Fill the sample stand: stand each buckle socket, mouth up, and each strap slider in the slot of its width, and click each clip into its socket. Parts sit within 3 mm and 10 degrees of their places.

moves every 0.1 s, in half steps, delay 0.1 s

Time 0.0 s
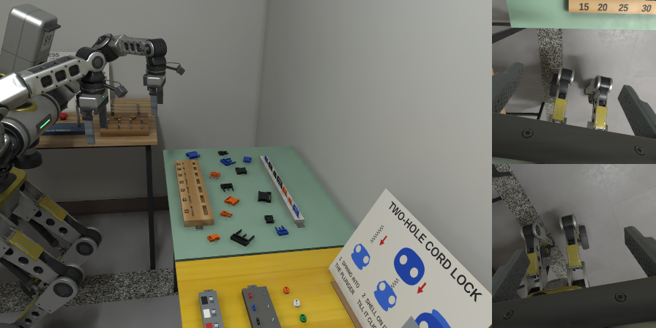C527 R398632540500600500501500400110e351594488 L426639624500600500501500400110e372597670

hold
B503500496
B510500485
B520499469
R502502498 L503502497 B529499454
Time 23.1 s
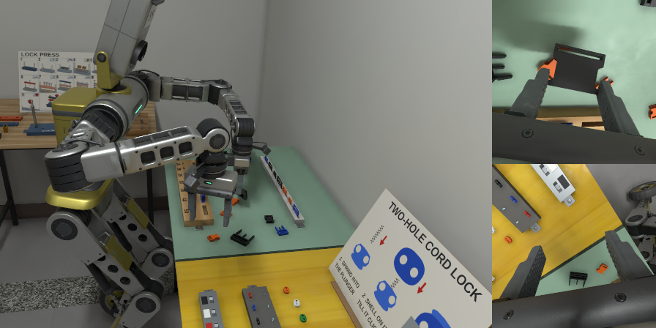C527 R486647462500600500402500521070e418605440 L498684560482598488509489401056e482626634

L405476428492490580500
L418478437494492572500
L434484448497494559500
L454498465499496541500
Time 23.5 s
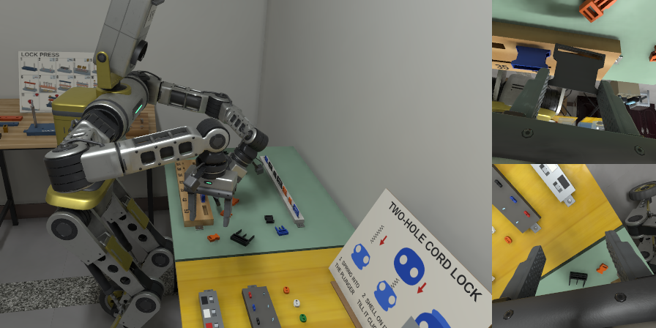C527 R486647462500600500402500521070e418605440 L480679547436575482519493402056e481635620

L472512479499496524500
L488518491499498512500
L495516497
L498510500
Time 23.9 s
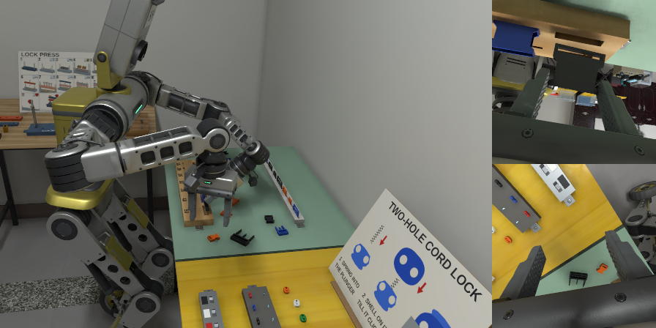C527 R486647462500600500402500521070e418605440 L476682544428567481521496402056e480639617

hold
L502500500
hold
hold
L500504500
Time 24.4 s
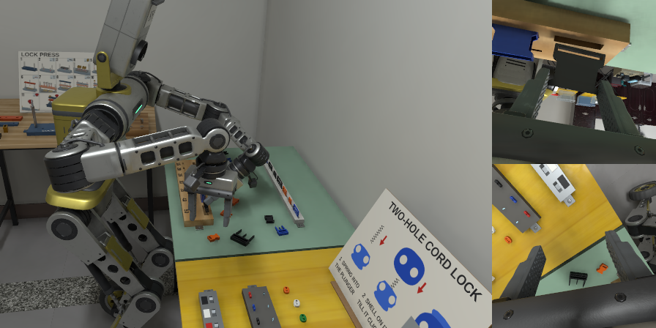C527 R486647462500600500402500521070e418605440 L476682544428567481521496402056e480640617

L500510500
L500512500
L500510500
L500506500
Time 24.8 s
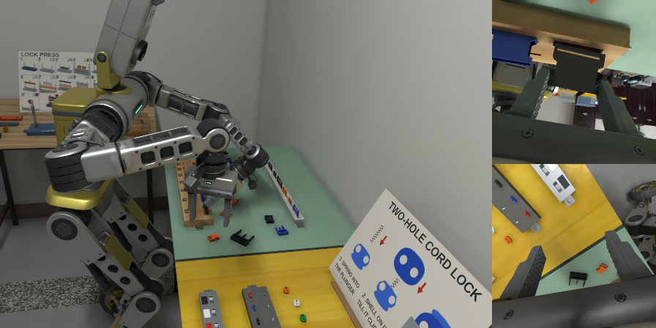C527 R486647462500600500402500521070e418605440 L476684544428567481521495402056e479640616

L498506502
L493504505
L490504506
L497504505502500511500
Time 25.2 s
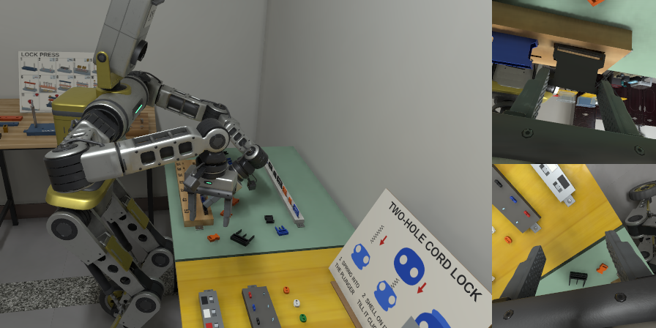C527 R486647462500600500402500521070e418605440 L475685545428567481521495402056e479641618

L504502501502502521500
L506504501501502525500
L506506501501500525500
L506508499500500518500
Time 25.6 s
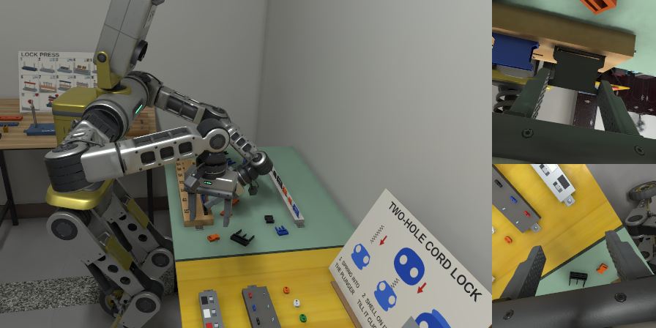C527 R486647462500600500402500521070e418605440 L477686545419555481522499402056e478644611

L504510499499500512500
L502508498
L500508500
hold
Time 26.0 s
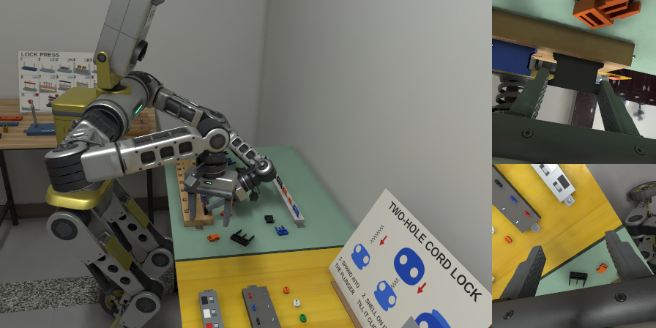C527 R486647462500600500402500521070e418605440 L477688545416550481522500402056e476645608

hold
L502502500502500500510
L502500500500500500508
L510488502
L518474504500500498500
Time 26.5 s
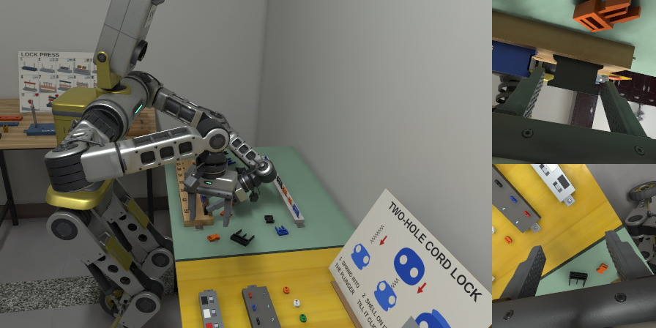C527 R486647462500600500402500521070e418605440 L478688545415550481522500402064e476645607

L527466506502500498500
L535466510507496497500
L541478519518490492500
L551494530532482485500
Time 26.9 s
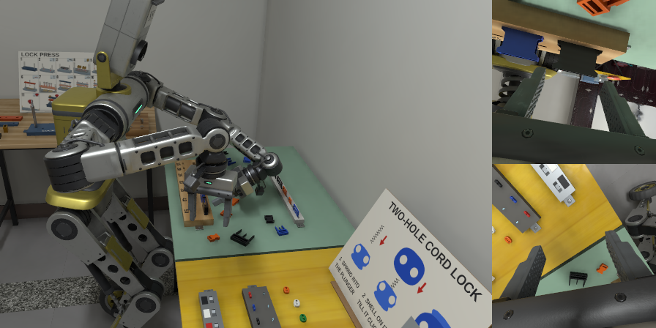C527 R486647462500600500402500521070e418605440 L484681547417552481524503403064e478639606

L570506542546468476500
L588510555556456469460
L601508563561448464460
L606508567560440462471
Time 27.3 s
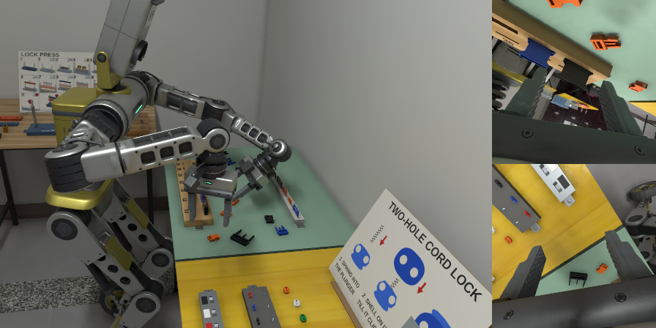C527 R486647462500600500402500521070e418605440 L500682556433573484550529418031e481631609

L610508566554434459500
L612506568549430456500
L612504568541426456500
L608504565534426456500
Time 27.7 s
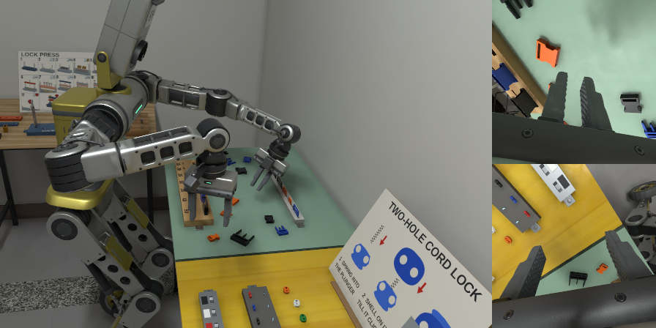C527 R486647462500600500402500521070e418605440 L523683571465593492589530466017e482623615

L598502559526432459500
L580500546517444463500
L556500533510460474500
L534500520505476485500
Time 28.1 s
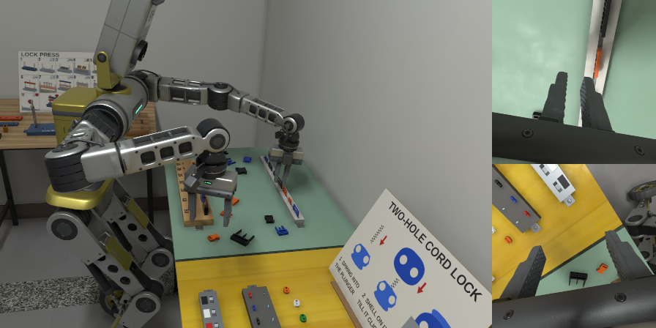C527 R486647462500600500402500521070e418605440 L542684582495600498599505514017e483621618

L515500507502488492500
hold
hold
L500500500
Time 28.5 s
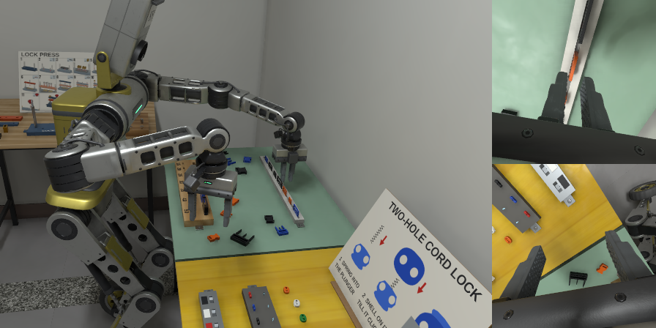C527 R486647462500600500402500521070e418605440 L546683584501600500597499522017e483620619

hold
L500502500
L500510500
L500522500
L498540500
L498550500
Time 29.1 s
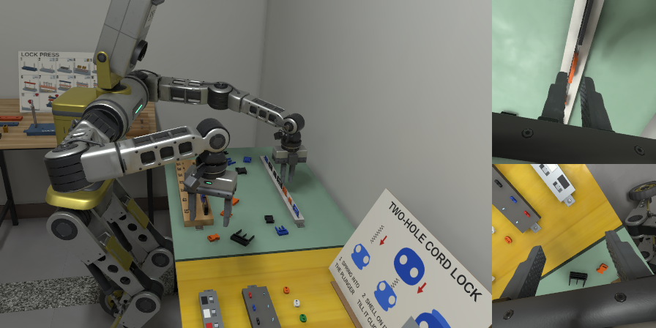C527 R486647462500600500402500521070e418605440 L546687584500600500598500522017e483623618

L500544500
L500530500500502500500
L500514500
hold
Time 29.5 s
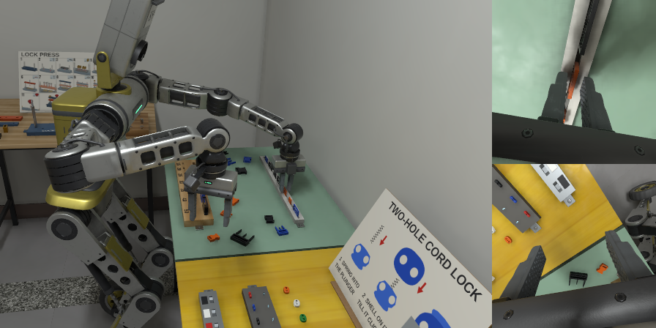C527 R486647462500600500402500521070e418605440 L545695584500600500598500521017e482627616

hold
L500500500500500500483
hold
hold
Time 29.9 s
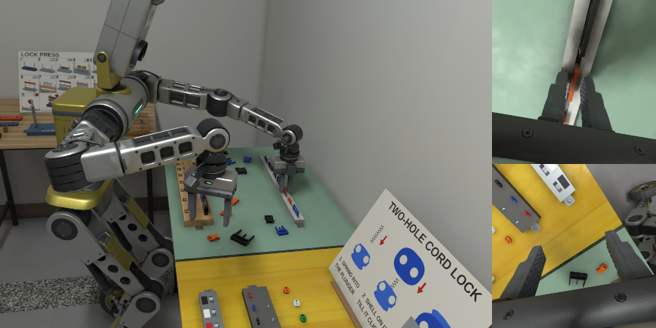C527 R486647462500600500402500521070e418605440 L545695584500600500598500521003e482627616

hold
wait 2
L500488500
L500472500
L494454501
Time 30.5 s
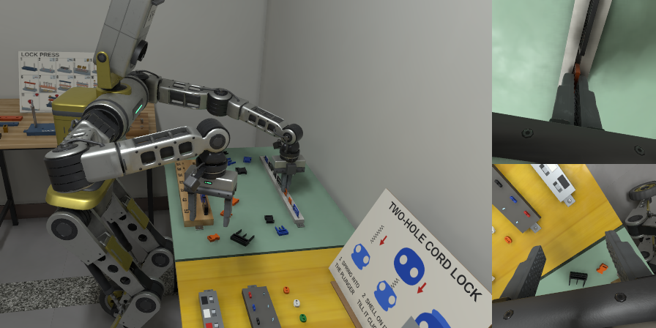C527 R486647462500600500402500521070e418605440 L545692584500600500598500521003e482625617

L485446501500500502500
L467458501499500504500e502462548
Re500496502 L442478501498500508500e498466565
L413494505496500509500e491472586
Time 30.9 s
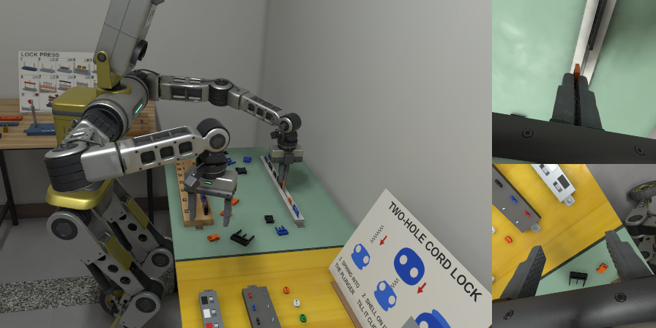C527 R486648462500600500402500521070e418604440 L539684584498600499598502521003e483618628

Re500510498 L390500506495500511500
L375498507493500513500
L368500505493500515500
L366500505493500515500
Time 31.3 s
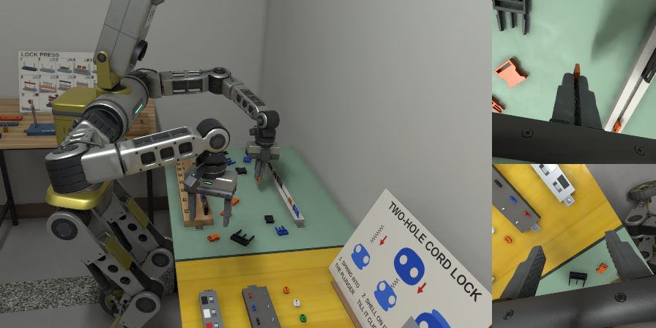C527 R486647462500600500402500521070e418605440 L513684586490599495597511521003e479614647

L366500505495500515500
L366500505495500515500
L368500505495500515500e475496548
L370500506493500513500
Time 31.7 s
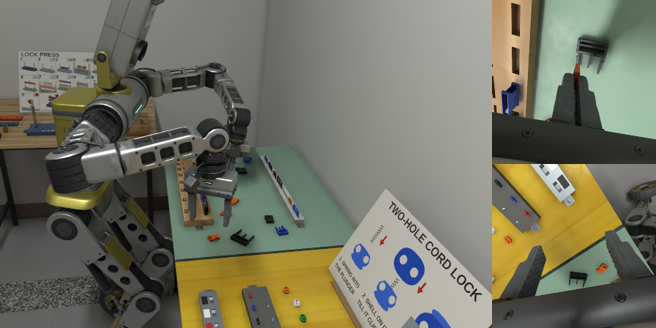C527 R486647462500600500402500521070e418606440 L485684587481598491596521520003e473613659

L374500507493500513500
L390502504495500511500
L413504503496500509500
L440514501498500508500
